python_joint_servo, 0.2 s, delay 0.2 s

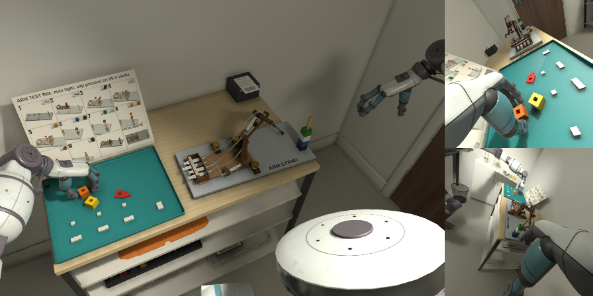R joints -22 127 52 65 149 -82 -83, 805 -449 222, 0 1 -100, 9 100 1, 119, tips 21 -14 152, 30 130 154, 6 130 155. L joints 125 83 -95 82 124 -68 -68, 670 621 33, 0 0 -100, -53 85 0, 42, tips 21 -27 153, 34 -89 154, 9 -89 154. Torso joints 291. Base. Camera -36 240 1015, 66 -9 -75, -10 -99 4
right.servo_j([-0.386, 2.221, 0.903, 1.132, 2.601, -1.433, -1.448])
right.gripper.move(0.119)
right.move_thumb(0.021, -0.014, 0.152)
right.move_index(0.030, 0.130, 0.154)
right.move_middle(0.006, 0.130, 0.155)
left.servo_j([2.187, 1.456, -1.656, 1.431, 2.173, -1.181, -1.181])
left.gripper.move(0.042)
left.move_thumb(0.021, -0.027, 0.153)
left.move_index(0.034, -0.089, 0.154)
left.move_middle(0.009, -0.089, 0.154)
torso.move(0.291)
base.move(0.000, 0.000, 0.000)

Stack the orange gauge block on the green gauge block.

left.servo_j([2.185, 1.456, -1.656, 1.431, 2.173, -1.180, -1.182])
left.gripper.move(0.027)
left.move_thumb(0.021, -0.035, 0.153)
left.move_index(0.034, -0.081, 0.154)
left.move_middle(0.009, -0.080, 0.154)
